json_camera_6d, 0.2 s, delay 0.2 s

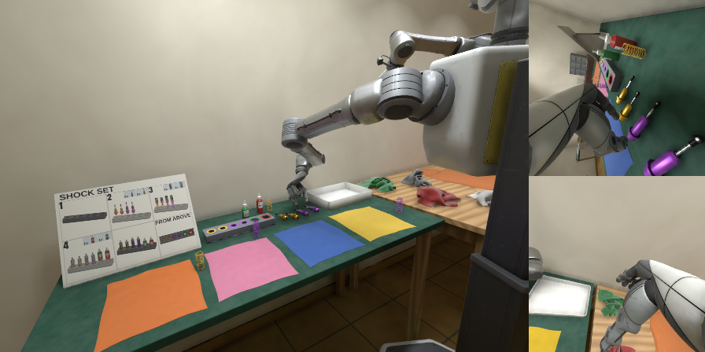R 529 -331 1082, 6 97 25, -6 -25 97, 104, tips 9 -10 133, 25 112 135, 7 113 135, -11 113 131. L 176 125 1139, 33 88 -35, 89 -17 42, 21, tips 14 -25 134, 17 -77 135, 7 -47 80, -11 -44 71. Base. Camera 482, -6 -97 -25
{"right": {"position": [0.529, -0.331, 1.082], "rotation": [-0.997, 0.071, -0.042, -0.058, -0.248, 0.967], "gripper": 0.104, "thumb": [0.009, -0.010, 0.133], "index": [0.025, 0.112, 0.135], "middle": [0.007, 0.113, 0.135], "ring": [-0.011, 0.113, 0.131]}, "left": {"position": [0.176, 0.125, 1.139], "rotation": [-0.310, 0.454, 0.835, 0.891, -0.168, 0.422], "gripper": 0.021, "thumb": [0.014, -0.025, 0.134], "index": [0.017, -0.077, 0.135], "middle": [0.007, -0.047, 0.080], "ring": [-0.011, -0.044, 0.071]}, "base": [0.000, 0.000, 0.000]}

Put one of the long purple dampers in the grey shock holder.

{"right": {"position": [0.529, -0.330, 1.082], "rotation": [-0.997, 0.071, -0.042, -0.058, -0.248, 0.967], "gripper": 0.104, "thumb": [0.009, -0.010, 0.133], "index": [0.025, 0.112, 0.135], "middle": [0.007, 0.113, 0.135], "ring": [-0.011, 0.113, 0.131]}, "left": {"position": [0.176, 0.153, 1.155], "rotation": [-0.314, 0.450, 0.836, 0.891, -0.164, 0.423], "gripper": 0.021, "thumb": [0.014, -0.026, 0.134], "index": [0.016, -0.077, 0.136], "middle": [0.007, -0.047, 0.080], "ring": [-0.011, -0.044, 0.071]}, "base": [0.000, 0.000, 0.000]}
